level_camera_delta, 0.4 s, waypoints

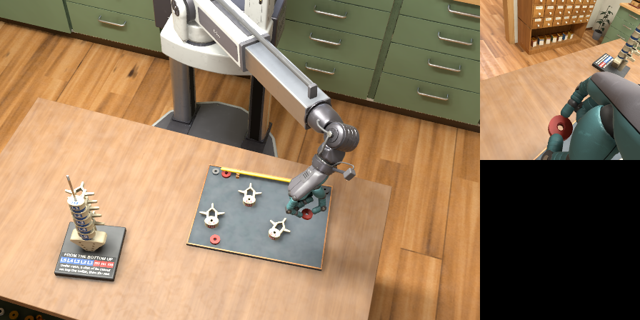R 209 1368 841, 16 92 -35, -96 7 -26, 8, tips 17 27 105, 18 67 105, 7 33 73, -8 28 67, -17 31 59. Base. Camera 1615, 2 80 60, 100 -3 0

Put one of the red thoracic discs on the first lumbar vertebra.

R400390504500512500492t500504498i500496498m500500500r500500499l501500500 B500500500
